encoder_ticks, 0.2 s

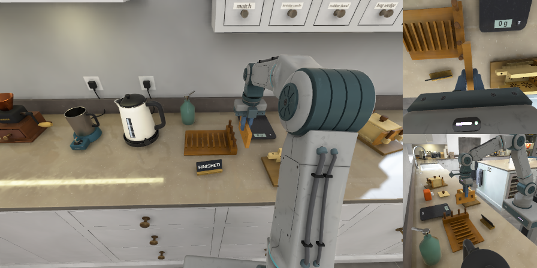R joints 2 24 5 88 -2 69 -4, 588 16 168, 0 0 -100, 13 -99 0, 14. Torso joints 523. Base. Camera 8 156 622, 75 6 -65, 7 -100 0
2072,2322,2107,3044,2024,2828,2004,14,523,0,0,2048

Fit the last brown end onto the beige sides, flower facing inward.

2124,2257,2096,3152,2032,2784,1937,0,523,0,0,2048
